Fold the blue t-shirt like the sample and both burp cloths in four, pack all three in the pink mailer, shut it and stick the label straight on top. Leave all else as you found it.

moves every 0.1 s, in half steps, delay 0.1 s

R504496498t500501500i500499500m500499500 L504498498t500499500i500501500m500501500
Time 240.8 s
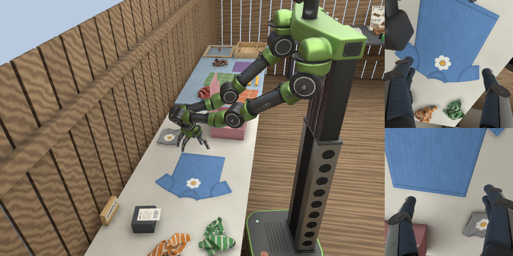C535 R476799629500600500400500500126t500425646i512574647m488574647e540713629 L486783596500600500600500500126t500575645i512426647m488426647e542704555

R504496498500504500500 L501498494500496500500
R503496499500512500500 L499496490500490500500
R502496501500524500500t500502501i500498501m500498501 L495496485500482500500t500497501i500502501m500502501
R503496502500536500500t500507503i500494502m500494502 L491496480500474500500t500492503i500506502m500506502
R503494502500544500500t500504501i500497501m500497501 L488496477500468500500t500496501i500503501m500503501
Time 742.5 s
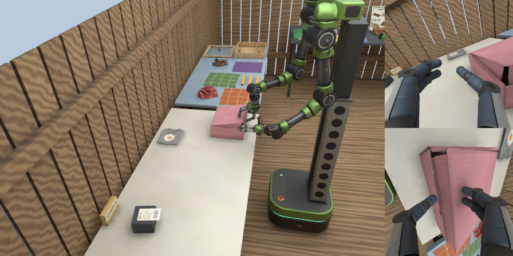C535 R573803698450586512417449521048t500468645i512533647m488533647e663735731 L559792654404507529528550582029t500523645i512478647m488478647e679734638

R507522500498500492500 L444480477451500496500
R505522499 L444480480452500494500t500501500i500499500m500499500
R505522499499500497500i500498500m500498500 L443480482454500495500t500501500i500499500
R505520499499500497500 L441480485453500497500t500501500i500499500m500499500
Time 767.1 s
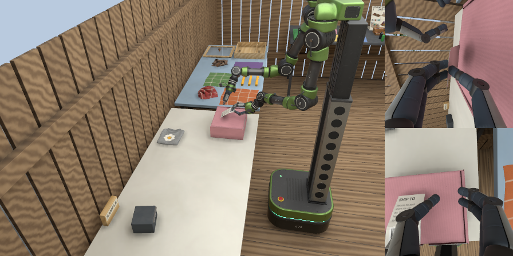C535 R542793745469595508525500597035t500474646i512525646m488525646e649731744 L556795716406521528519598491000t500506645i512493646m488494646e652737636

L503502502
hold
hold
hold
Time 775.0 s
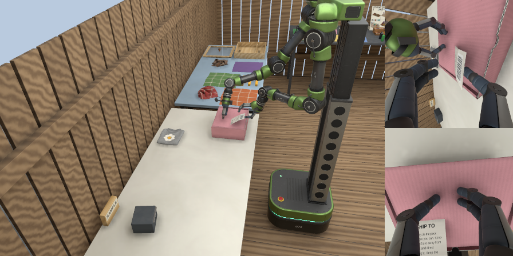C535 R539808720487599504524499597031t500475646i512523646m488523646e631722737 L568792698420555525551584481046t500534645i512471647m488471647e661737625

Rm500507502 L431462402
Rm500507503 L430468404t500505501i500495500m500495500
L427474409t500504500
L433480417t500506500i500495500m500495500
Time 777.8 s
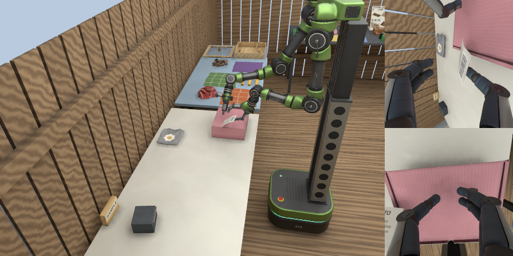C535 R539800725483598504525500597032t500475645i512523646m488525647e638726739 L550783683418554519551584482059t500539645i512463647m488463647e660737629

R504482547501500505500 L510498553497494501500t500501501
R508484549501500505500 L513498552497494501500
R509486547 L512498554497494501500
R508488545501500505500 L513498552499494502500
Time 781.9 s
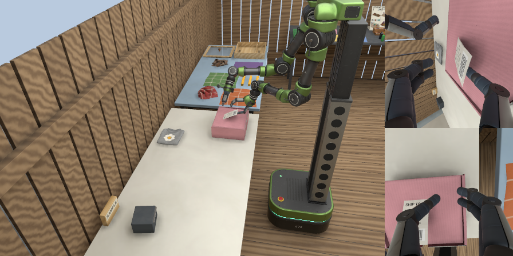C535 R541795746475597506524500597032t500475645i512523646m488524647e644729745 L559793716414551505549586486059t500539645i512462647m488463647e646736645

L515532495503500507500
L511526497501500505500
L507518497
L504512498501500503500t500499500
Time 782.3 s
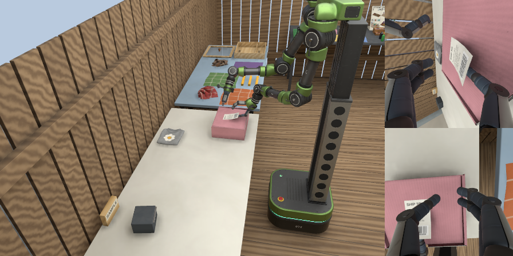C535 R541795746475597506524500597032t500475645i512523646m488524647e644729745 L561799715412546505546588487060t500540646i512462647m488463647e647736644

L503506499
hold
hold
hold
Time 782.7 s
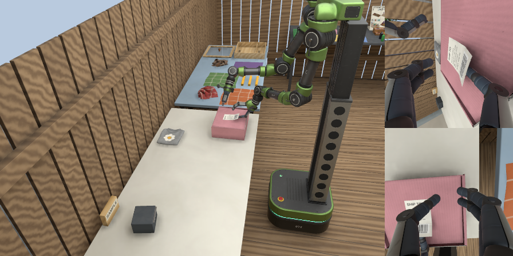C535 R541795746475597506524500597032t500475645i512523646m488524647e644729745 L561801715411546505545588487060t500539646i512462647m488463647e647736644

R500500488499500497500
R498502476499500495500
R495506457496500491500
R497510444496500488500
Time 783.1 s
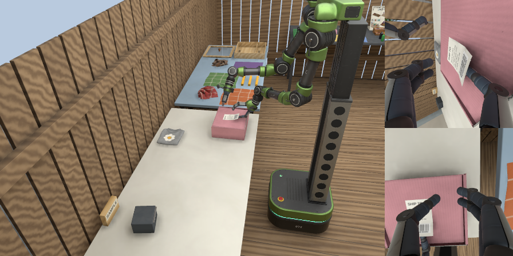C535 R541795745476597506524500597032t500475645i512523646m488524647e643728745 L561801715411546505545588487060t500539646i512462647m488463647e647736644

R497514435497500486500
R498518433498500485500 Lt500499499
R498520433497500486500
R502522436495500485500
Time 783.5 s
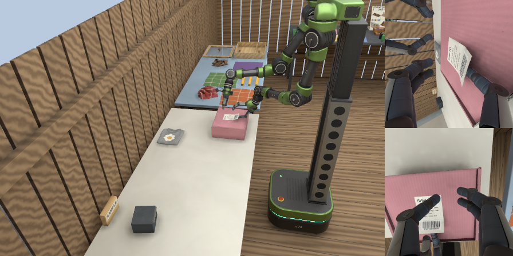C535 R540798735483599504524500597032t500475645i512523646m488524647e639726742 L561801715411546505545588487059t500539646i512462647m488463647e647736644

R502526438496500488500
R505528442496500488500
R507526450496500491500 Lt500501500
R507522462498500492500
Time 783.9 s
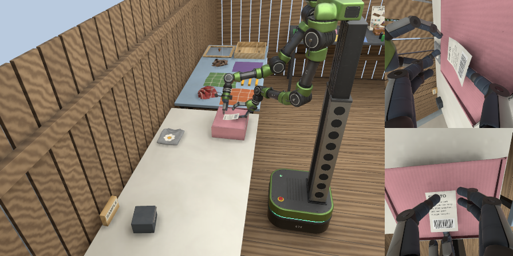C535 R540803724492600502524500597032t500475645i512523646m488524647e632723739 L561801715411546505545588487059t500538645i512462647m488463647e647736644

R506520475 Lt500501501
R504520486
R503520495
R503516499
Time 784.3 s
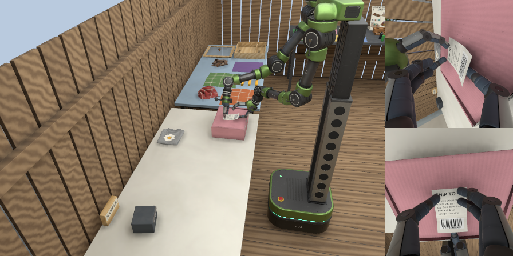C535 R541807720495600502524500597032t500475645i512523646m488524647e630721738 L561801715411546505545588487060t500539646i512462647m488463647e647736644

R502512501
R502508501
R503510499
hold
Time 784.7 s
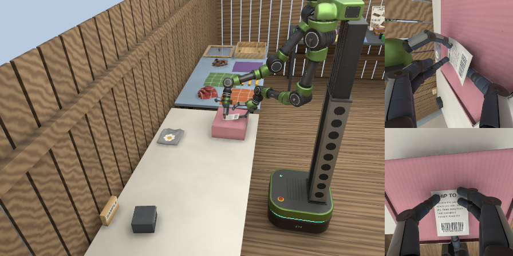C535 R541808720495600501524500597032t500475645i512523646m488524646e629720738 L561801715411546505545589487060t500539646i512462647m488463647e647736644

Rm500500501
Rm500500501
hold
Lt500500499
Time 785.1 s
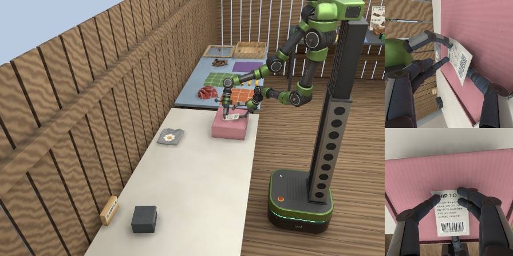C535 R541808720495600501524500597032t500475645i512523646m488524646e628720738 L561801715411546505545588487060t500539646i512462647m488463647e647736645

hold
hold
L504500498
Rm500500502
L507500497
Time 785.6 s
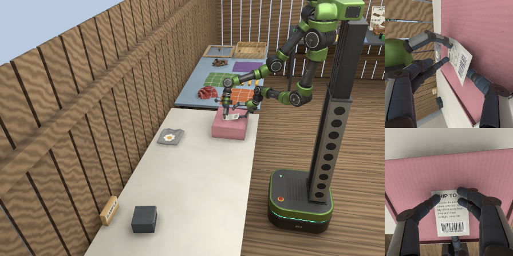C535 R541808720495600501524500597032t500475645i512524646m488524646e628720738 L561801715411545505545589487060t500539645i512462647m488463647e647736644

Rt500500501 L507500497
Rt500500501 L508500498
L509500496
hold
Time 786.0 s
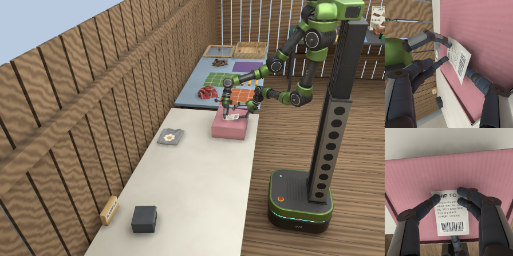C535 R541808720495600501524500597031t500475646i512524646m488524647e628720738 L562801715411546505545589487060t500539645i512462647m488463647e648736644

L504500498
Lt500500501
Rt500499500
hold
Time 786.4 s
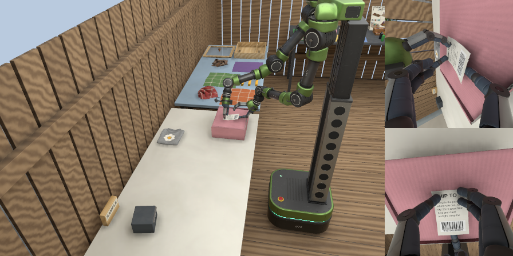C535 R541808720495600501524500597031t500475646i512524646m488524647e628720738 L563801715411546505545588487060t500539646i512462647m488463647e648736644

hold
L503498499
Rm500501500 L505498499
L508500498
L509500496
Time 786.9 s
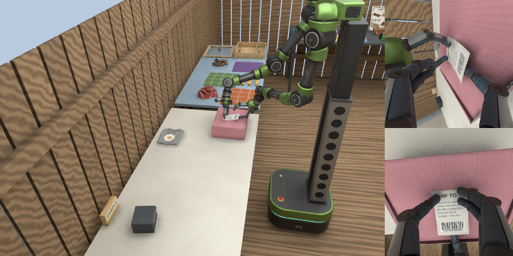C535 R541808720495600501524500597031t500475645i512524646m488524647e628720738 L563801715411546505545588487060t500539646i512462647m488463647e648736643

L511500497
L511498497
L512498496
L512496496
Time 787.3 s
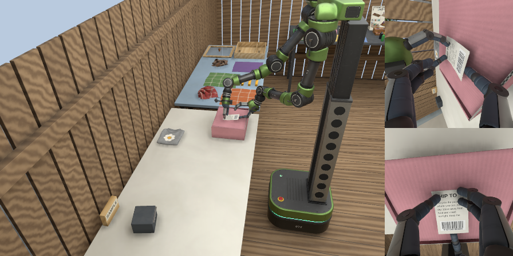C535 R541808720495600501524500597031t500475645i512524646m488524646e628720738 L565801714411546505545588487060t500539646i512462647m488463647e649736642

Rt500498501m500500501 L512496496
L511496497
hold
hold
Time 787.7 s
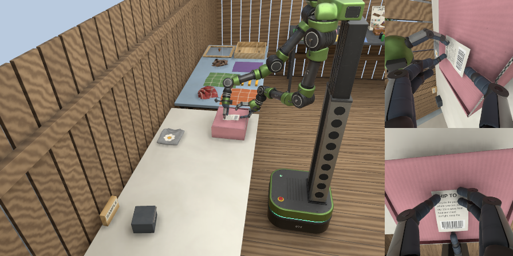C535 R541808720495600501524500597031t500475646i512524646m488524647e628720738 L567800714411546505545588487060t500539646i512462647m488463647e650736641

hold
hold
L502484497
L502468492t500502500i500498500m500497500
R504506500 L499450478501502498500
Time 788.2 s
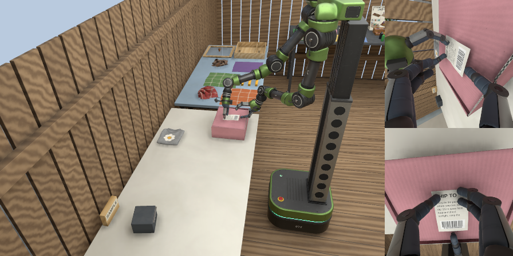C535 R541808720495600501524500597031t500475646i512524646m488524647e628720738 L567799714411546505545588487060t500539646i512462647m488462647e650737640

R504500500t500498500 L494444464502504497500t500504500i500496500m500496500
R504494500 L484444441504506493500i500496500m500497500
R507486500 L478450424504506493500t500503500i500496500m500496500
R514480497t500501500 L473456413504506493500t500503500i500496500m500496500
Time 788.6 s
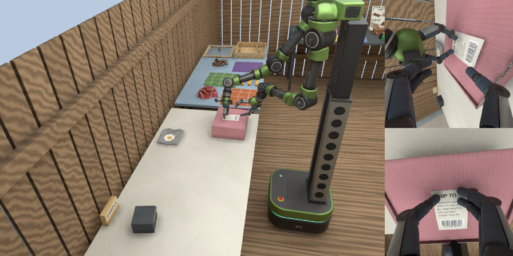C535 R541808720495600501524500597033t500474646i512524646m488524647e630721738 L565790707413548508547587487067t500543646i512459647m488459647e655737633

R520478494 L474464412503506495500t500504500i500496500m500496500
R529484492m500500499 L473472413503506495500t500504500i500496500m500496500
R536490491 L469478416503506495500t500504500i500496500m500496500
R538498491 L465480418501506494500t500504500i500496500m500496500
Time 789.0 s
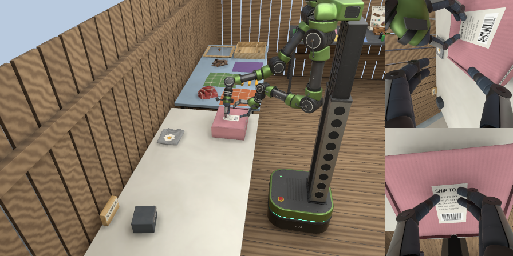C535 R544805719495600501524500597032t500475646i512524646m488524647e635725737 L561785693415551513550586487076t500547646i512454647m488454647e661737626

R538504491 L463482419t500504500i500495500m500496500
R533512492 L460484420502504497500t500504500i500495500m500496500
R527516493 L458484418502504497500t500505500i500495500m500495500
R519518495 L454486418503504495500i500496500
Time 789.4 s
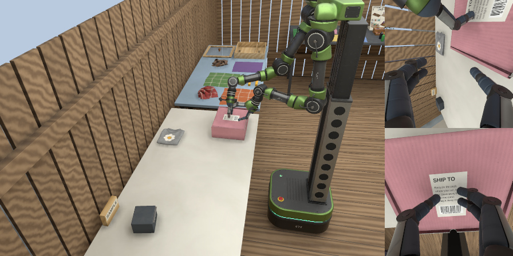C535 R550806718495600501524500597032t500475646i512524646m488524646e641728737 L555782680417554516552584487086t500552646i512449647m488449647e665736626

R511516497 L451488419503504495500t500505500i500496500m500495500
R505514499 L448490419502504497500i500496500
R503512499 L448492419500504496500t500504500i500496500m500496500
L454494430
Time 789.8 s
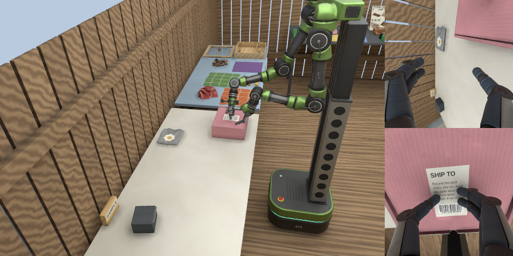C535 R552808717495600501524500597032t500475646i512524646m488524646e642728737 L548781668419556519554583487095t500557646i512445647m488445647e664737628

R503508502 L463496445500502496500
L478498468t500501499
hold
R503504502 L499500495500500500500
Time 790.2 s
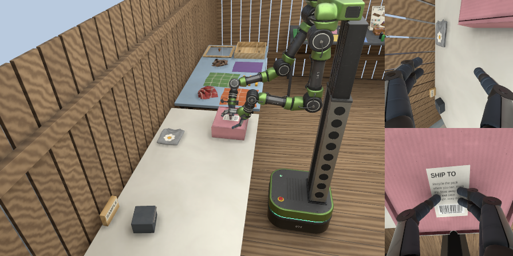C535 R552808717495600501524500597031t500475645i512524646m488524646e641728737 L541780657421557521556582486099t500559646i512442647m488443647e660737631

R504498500m500500501
R509490501t500499500
R515482498m500500501
R525480494
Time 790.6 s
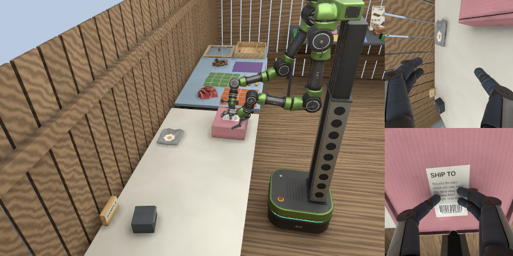C535 R552808717495600501524500597032t500475645i512524646m488524647e643729737 L540780657421557521556582486100t500559645i512442647m488443647e660737631

R534482490
R541492490
R540500492m500500499
R533510492
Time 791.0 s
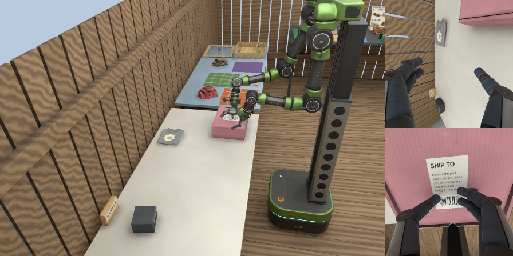C535 R557806716495600501524500597032t500475645i512524646m488524647e650731737 L541780657421557521555582486100t500559645i512442647m488443647e660737631

R525514494
R515516495
R508516498
R505514499
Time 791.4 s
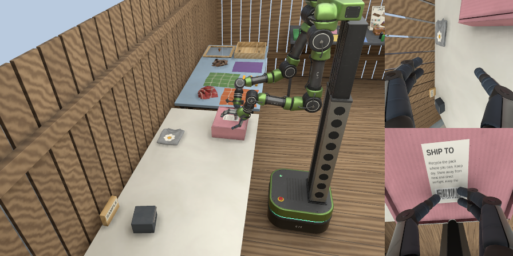C535 R561808715495600501524500597032t500475645i512524646m488524646e652732737 L540780657421557521556582486100t500559645i512442647m488443647e660737631

R504510500
hold
R504508500
Rm500500501
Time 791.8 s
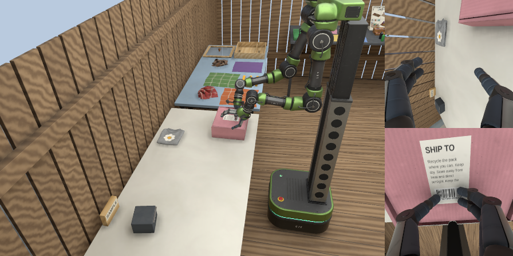C535 R561809715495600501524500597032t500475645i512524646m488524646e652732737 L541780657421557521556582486100t500559645i512442647m488443647e660737631

Rt500500501
hold
hold
hold
Rm500499501
hold
L501498503
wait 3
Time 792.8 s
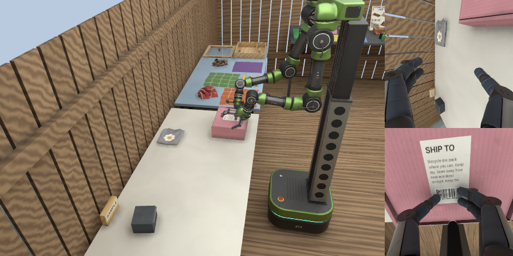C535 R561809714495600501524500597032t500475646i512524646m488524647e652732737 L540780657421557521556582486100t500559645i512442647m488443647e659737631

R504500500
R504492500t500498500i500502500m500501500
R504478500501500503500
R503462502500500507500t500496500i500504500m500504500
R504454505503500511500
R505452508503500514500t500497500i500503500m500504500
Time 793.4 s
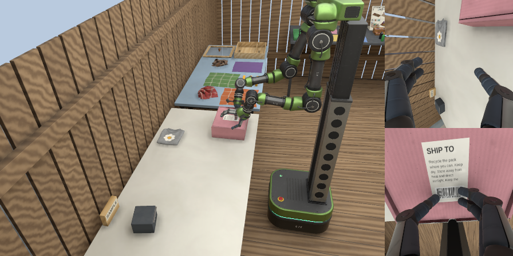C535 R561805715493600502524500597037t500472646i512526646m488526647e655733737 L540780657421557521556582486100t500559645i512442647m488443647e660737631

R504452512504500516500t500497500i500504500m500504500
R502454515504500516500t500497500m500504500
R502462515505500515500t500497500i500503500m500503500
R502470513504500512500i500502500
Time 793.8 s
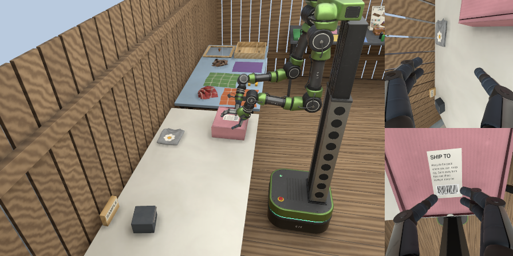C535 R561798716485599503524500597044t500469646i512530647m488530647e660734737 L540780657421557521556582486100t500559645i512442647m488443647e660737631

R504482509
hold
hold
R502498501
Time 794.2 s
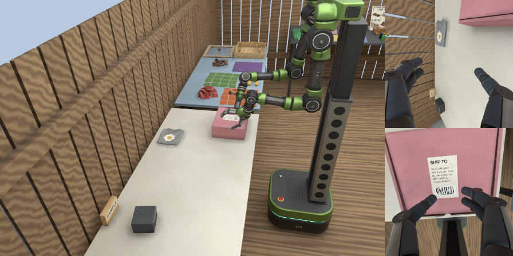C535 R561795718480598505524500597047t500467646i512532647m488531647e663735738 L540780657421557521556582486100t500559645i512442647m488443647e659737631

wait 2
R503492507501500503500t500498500i500502500m500502500
R505486515501500505500t500496500i500504500m500504500
R509476527503500511500t500496500i500504500m500504500
R513470536503500514500t500497500m500504500
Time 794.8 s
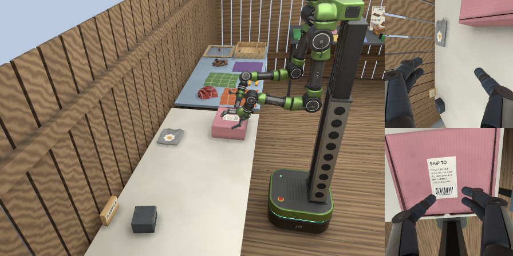C535 R561793720478597506524500597052t500465646i512534646m488534647e665736738 L540780657421557521556582486100t500559645i512442647m488443647e660737631

R515466542504500516500t500496500i500504500m500505500
R516466543504500516500i500504500
R515466544504500516500t500495500i500506500m500505500
R515468544505500515500i500504500
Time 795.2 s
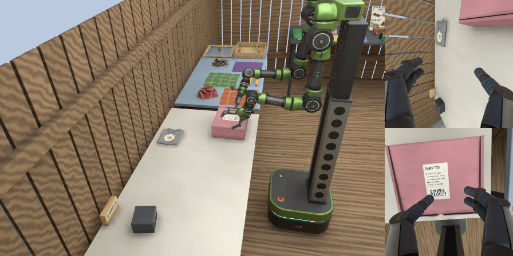C535 R563788726470595507524500597060t500461646i512538646m488538647e672737739 L540780657421557521556582486100t500559645i512442647m488443647e660737631

R514468546505500515500t500494500i500505500m500505500
R516470547505500515500t500496500
R516472547504502516500t500495500i500505500m500505500
R518474548504502516500i500504500m500504500
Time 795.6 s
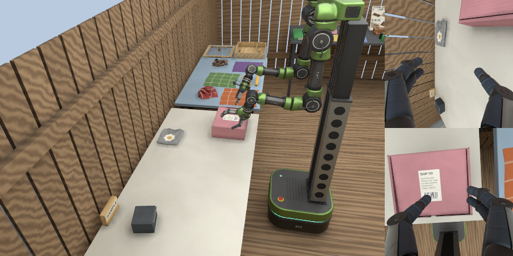C535 R565783734461592510524500597071t500455646i512543647m488543647e678737739 L540780657421557521556582486100t500559645i512442647m488443647e659737631

R518474548504500516500t500495500i500506500m500505500
R517476550505500515500m500504500
R517476550505500515500t500495500i500505500m500505500
R517478550505500515500t500496500i500504500m500505500
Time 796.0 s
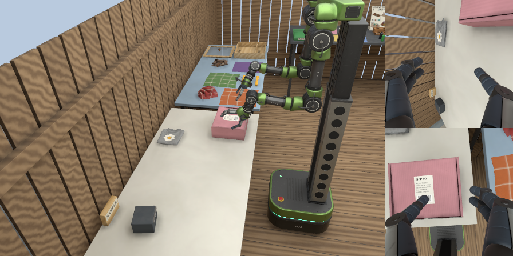C535 R567778742453588512524500597081t500450646i512549647m488548647e683737739 L540780657421557521556582486100t500559645i512442647m488443647e659737631

R517478550505500515500t500495500i500505500m500505500
R517480553503500514500t500495500i500504500m500505500
R517480553503500514500t500495500i500505500m500505500
R517482553503500514500t500496500i500505500m500505500
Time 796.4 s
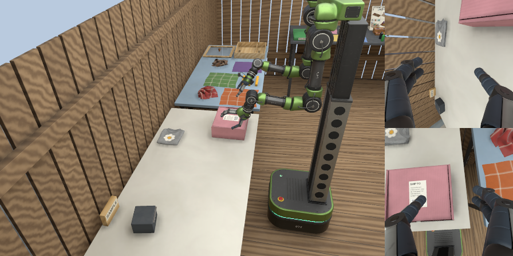C535 R569775751446583513524500597092t500445646i512554647m488554647e687737737 L540780657421557521556582486100t500559645i512442647m488443647e659737631

R515486544504500512500
R513490533504500509500
R508492521
hold
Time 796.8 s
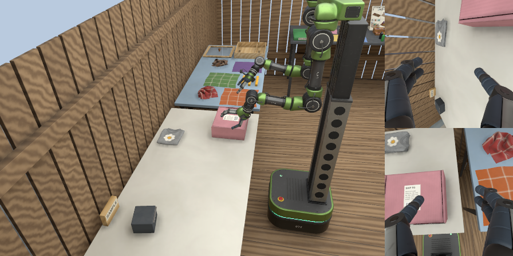C535 R571773758441579514524500597099t500442646i512558647m488558647e689737736 L540780657421557521556582486100t500559645i512442647m488443647e659737631

hold
hold
hold
hold
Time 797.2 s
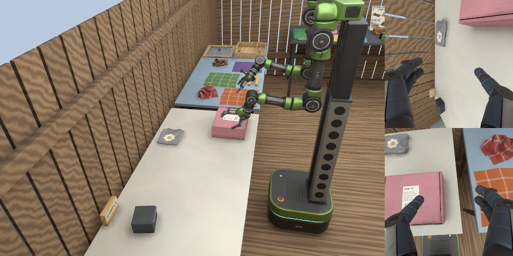C535 R571772759440579515524500597099t500442646i512558647m488558647e689737736 L540780657421557521556582486100t500559645i512442647m488443647e659737631

hold
hold
hold
hold
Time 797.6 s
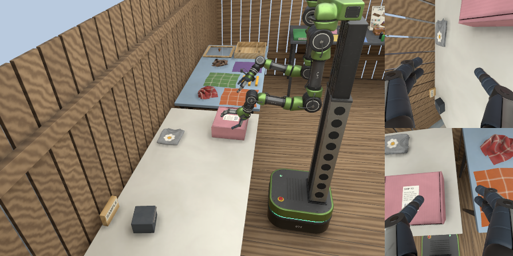C535 R572772759441579515524500597099t500442646i512558647m488558647e689737736 L540780657421557521556582486100t500559645i512442647m488443647e659737631

hold
hold
hold
hold
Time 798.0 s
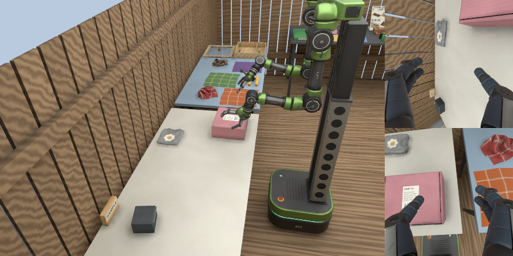C535 R572772759441579515524500597099t500442646i512558647m488558647e689737736 L540780657421557521556582486100t500559645i512442647m488443647e659737631

done
